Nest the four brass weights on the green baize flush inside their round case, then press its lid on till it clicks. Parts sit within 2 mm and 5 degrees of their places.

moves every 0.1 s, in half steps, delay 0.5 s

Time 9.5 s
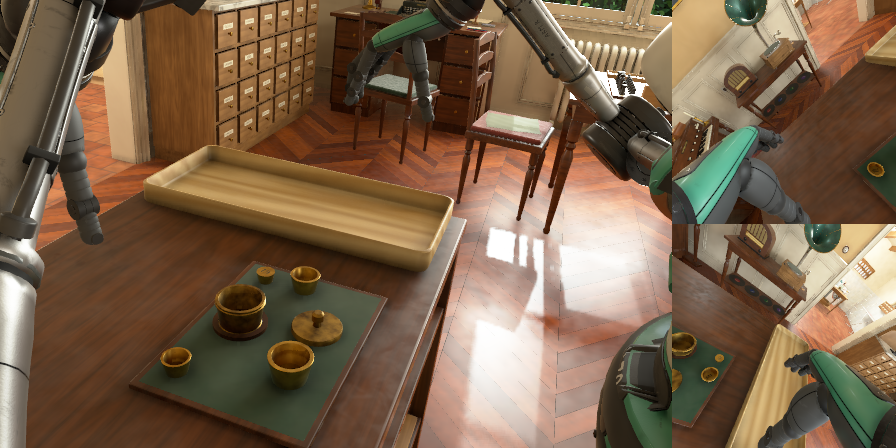C528 R522555449500600500412500548096t515488623i521606624m504606625r487607622l472604602e608560448 L445556353501600499588499452096t515512623i521394624m504394625r487393622l472396602e479549268

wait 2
Ri501500500r500489501l500498501
Ri502500500m501500500r500458494l502476507
Ri502500500m502500500r502437467l506446496
Rm502500500r503449447l507439468
Rr502477457l505461455
Rl501488464
Rr500500496l500500486
Ri501498501r500500495l500501494
R497504491t500506501i500491501m500494500
R491510477t500511501i500486501m500488500
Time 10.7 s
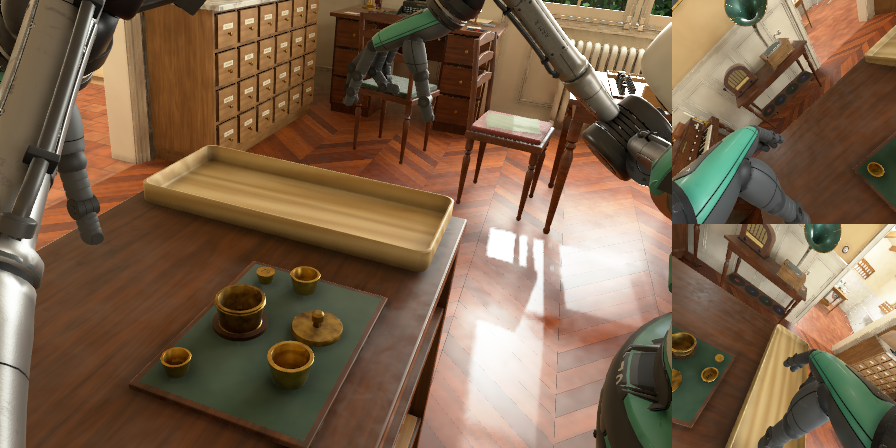C528 R522555449500600500412500548096t515488623i523605624m506606625r489543591l477550598e608560448 L445556353501600499588499452096t515512623i521394624m504394625r487393622l472396602e479549268

R483518457t500511501i500488500m500488500
R477526438t500506500i500497500m500490500
R471534422t500506500i500498500m500495500
R468540413i500497500m500499500l501500499
R465542409t500515501i500491500m500495500r500501498l501501498
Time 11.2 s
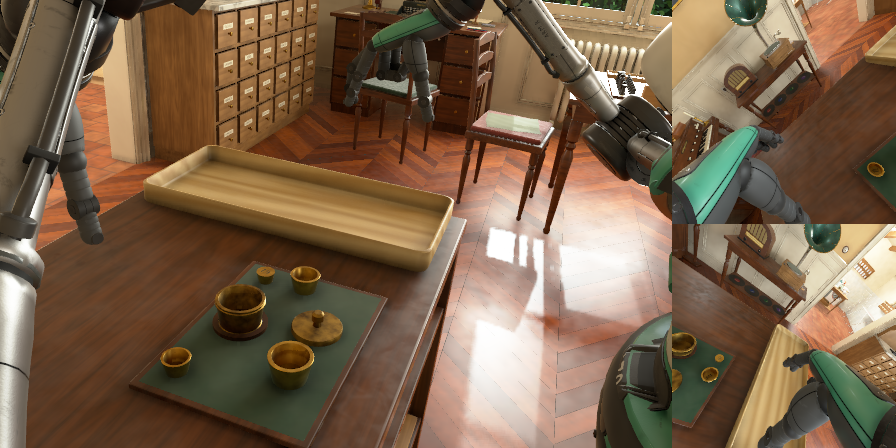C528 R522555449500600500412500548096t515488623i524605625m506606625r490540568l478538561e608560448 L445556353501600499588499452096t515512623i521394624m504394625r487393622l472396602e479549268

R464542408t500504500i500499500m500498500r500501500l501500500e444512493
R464542408t500498500i500502500m500499500e444506491
R464540408r500500501l500500501e440504488
R467540407t500496500e440498486
R468544408e436498483 L501500498
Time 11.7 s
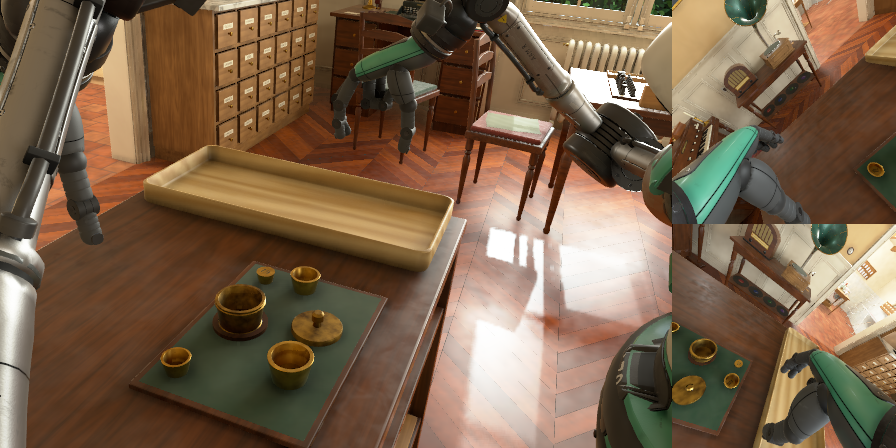C528 R515563432500600500412500548074t515502624i523590626m506591625r490540566l478539560e601563447 L444556353501600499588499452096t515512623i521394624m504394625r487393622l472396602e479549268

R466548411e439494483
R466554414e438504477
R469560421
R473570426
R480576440e467512477
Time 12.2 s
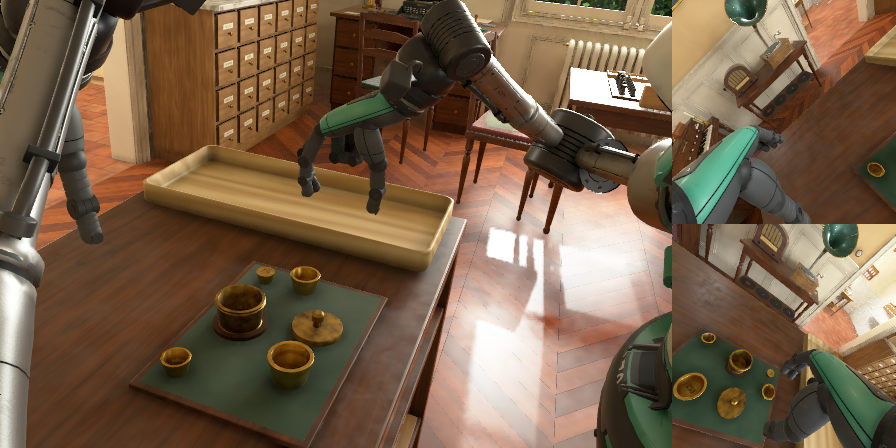C528 R506572410500600500412500548070t515504625i523589626m506589625r490540566l479539560e585565444 L444556353501600499588499452096t515512623i521394624m504394625r487393622l472396602e479549268

R485578458e483510486
R491566477
R498550489
R499528497
hold
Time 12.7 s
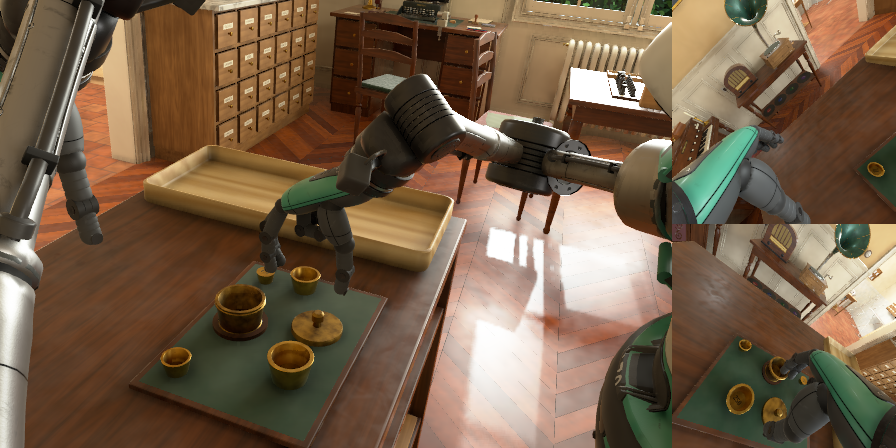C528 R497589386500600500412500548071t515504625i523590626m506590625r490540566l479539560e569568438 L444556353501600499588499452096t515512623i521394624m504394625r487393622l472396602e479549268

hold
hold
hold
R498514499t500502500i500498500m500497500
R498530499t500504500i500496500m500495500
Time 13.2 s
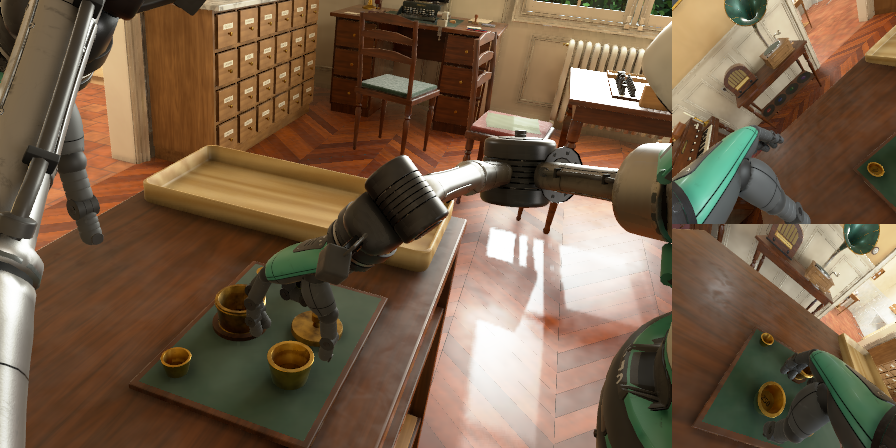C528 R495603380500600500412500548071t515504625i523590626m506590625r490540566l479539560e567571435 L445556353501600499588499452096t515512623i521394624m504394625r487393622l472396602e479549268

R501530498i500496500
R500520500t500504500i500496500m500495500
Rt500504500i500496500m500495500
Ri500496500m500495500
Rt500504500i500496500m500495500
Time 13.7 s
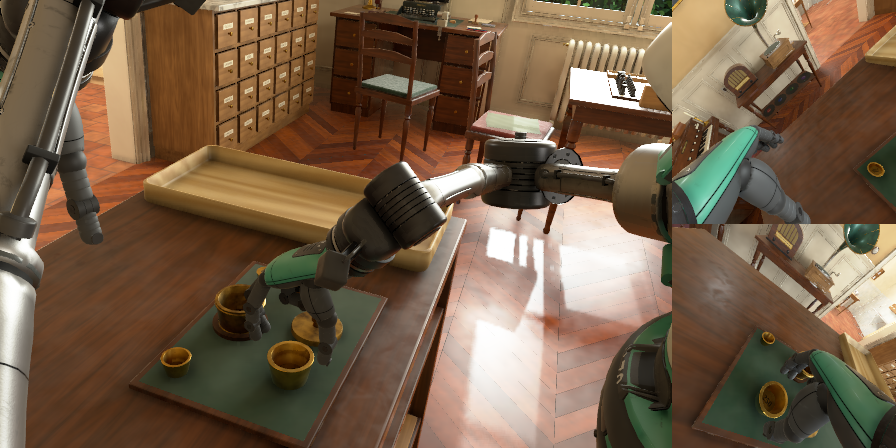C528 R494606380500600500412500548069t515504625i523589626m506588625r490540566l479539560e567572435 L445556353501600499588499452096t515512623i521394624m504394625r487393622l472396602e479549268

Rt500504500i500495500m500495500
Rt500504500i500495500m500495500
Rt500504500i500495500m500495500
Rt500499500i500495500m501500500
Ri500498500
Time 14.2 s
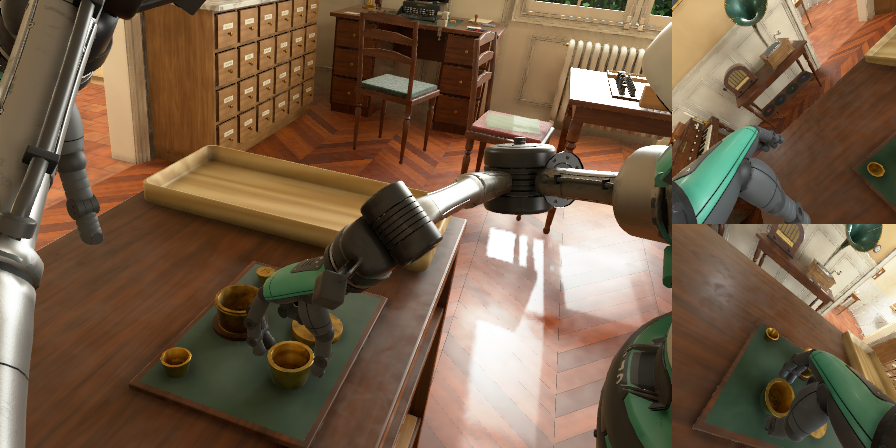C528 R494610380500600500412500548056t515510625i523582626m506580625r490540566l479539560e568573435 L444556353501600499588499452096t515512623i521394624m504394625r487393622l472396602e479549268

R503500499t500508499i500497499m500496498r500500499l500500499
Rt501517498i500494499m499491498r500500497l500500497
R500498500t501522496i499490498m499489497l501500497
R500484500t501520497r500500497
R498466503t501521496i499489498m500488497r500500497l501501498
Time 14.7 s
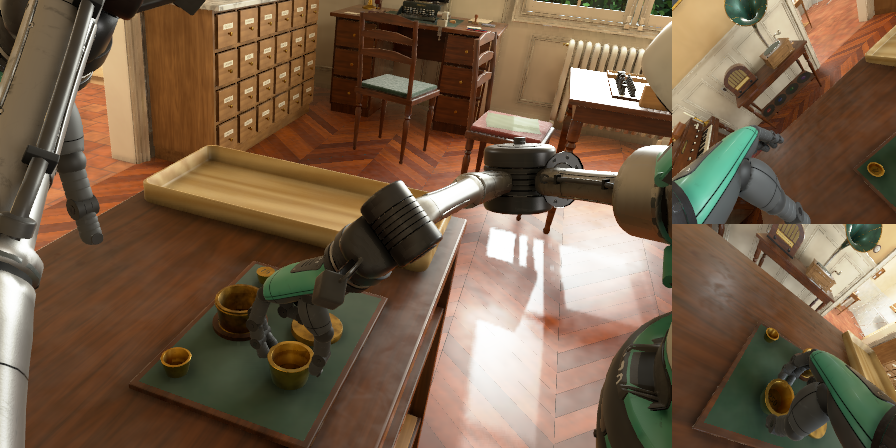C528 R494610380500600500412500548049t515512625i523576626m506577626r490540566l479539560e568573435 L444556353501600499588499452096t515512623i521394624m504394625r487393622l472396602e479549268

R489444512500504500500l501500498
R477432530500510500500r500500497l500500498
R459446557500512500500r500500497l500500498
R443472577500512500500
R439490582500512500500r500501497l500501498
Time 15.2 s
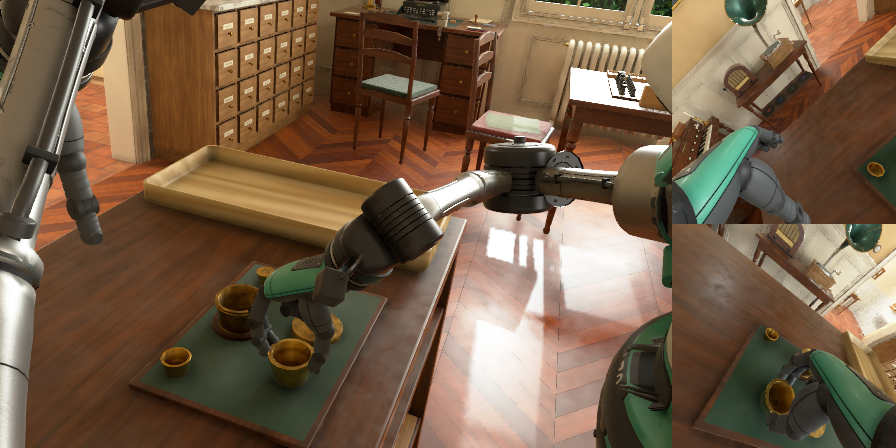C528 R494608380500600500412500548046t515515624i524575625m506576625r490540563l479539557e568573435 L444556353501600499588499452096t515512623i521394624m504394625r487393622l472396602e479549268

R447498575500512500500
R459498557500512500500
R472498537501510503500r500501499l500501499
R486498517501506503500
hold
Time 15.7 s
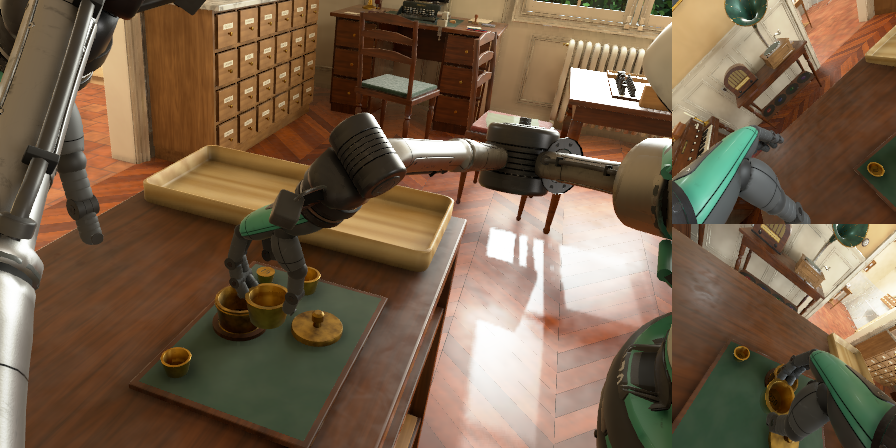C528 R486597390500600500416500554046t515514624i524575625m506575625r490540559l479540554e567567436 L445556353501600499588499452096t515512623i521394624m504394625r487393622l472396602e479549268

Rr499501499l500501499
hold
hold
R500506500
R498516499
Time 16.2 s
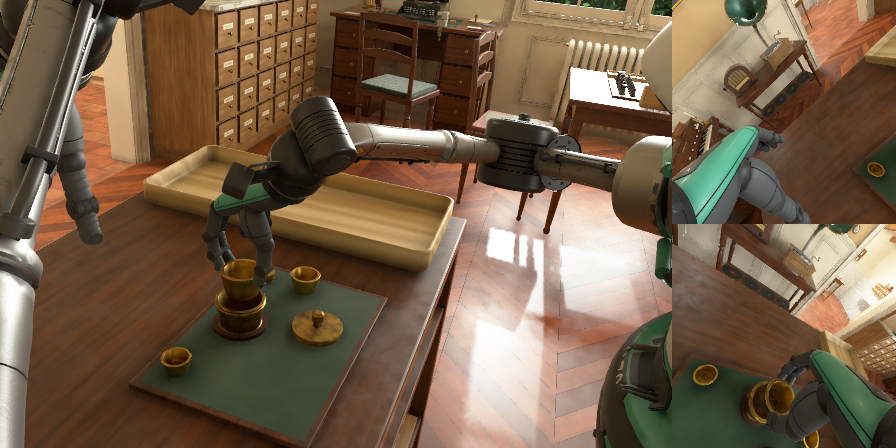C528 R477597403500600499421501562046t515514624i524575625m506576625r490542557l478541552e566565436 L444556353501600499588499452096t515512623i521394624m504394625r487393622l472396602e479549268

R498524499
R501528498
R503524499
R501516498
R501506498
hold
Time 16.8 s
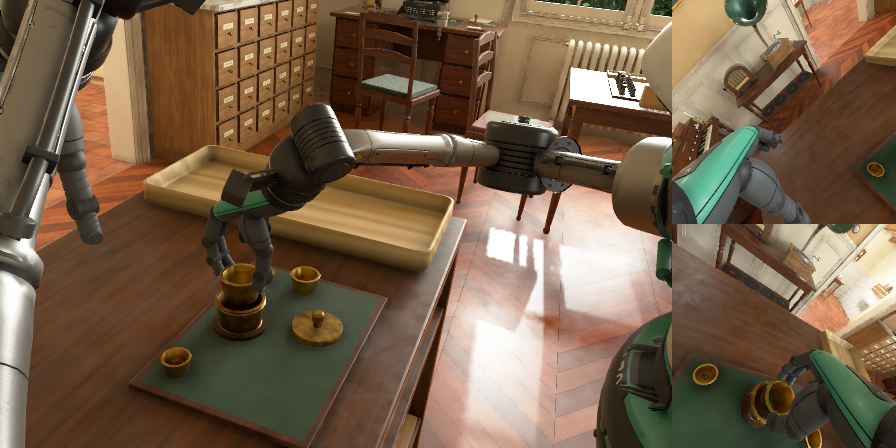C528 R476600403500600500421500562046t515514624i524575625m506575625r490542556l478542551e566566436 L444556353501600499588499452096t515512623i521394624m504394625r487393622l472396602e479549268

R500498500
R500498500
R500500500t500516498i499492499m500492498r500501500
Rt500505500i500497500m500497500r500501500
Rt500499500i500501500m500501500r500499500
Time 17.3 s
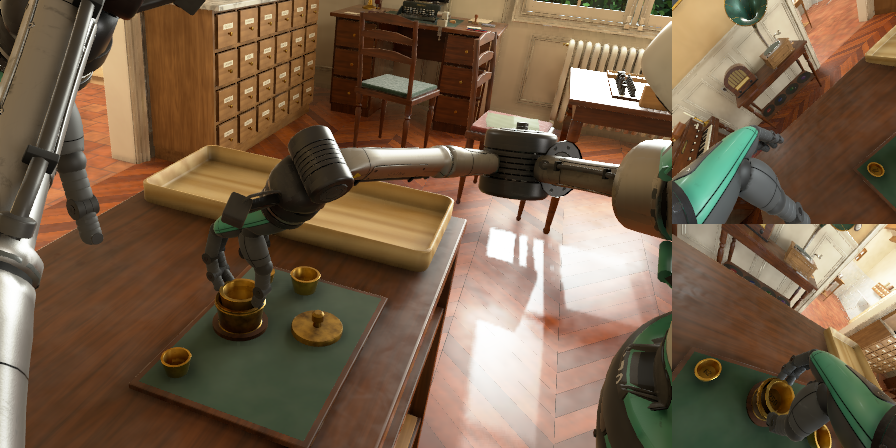C528 R477605403500600500421500562046t515514624i524575625m506575625r490542556l478542551e567568436 L444556353501600499588499452096t515512623i521394624m504394625r487393622l472396602e479549268

Rt500499500r500499500
R500500500t500499500i500502500m500502500
Rt500498500i500504500m500504500r500500501l500500501
Rt500496500i500508500m500508500r500500503l500498503
Rt500497500r500499504l501498505
Rt500499500m500504500r500499507l501499503
R503498499l501498503
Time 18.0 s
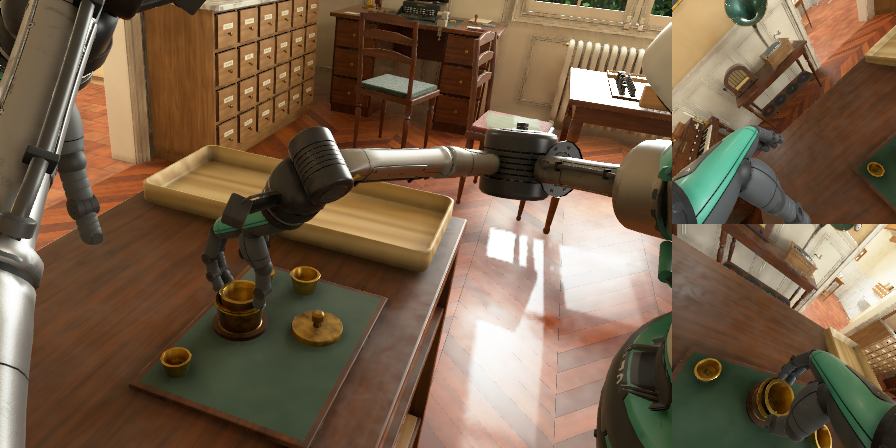C528 R476605403500600500421500562049t515512624i524576625m506576625r490542556l478542551e567568436 L445556353501600499588499452096t515512623i521394624m504394625r487393622l472396602e479549268

R505486503r500499505l501498503
R511474512r500500502l500499504e508498506
R527476531500502500500r500500502l500500502
R547488549500504500500l500500501
R559496567500506500500l501500501
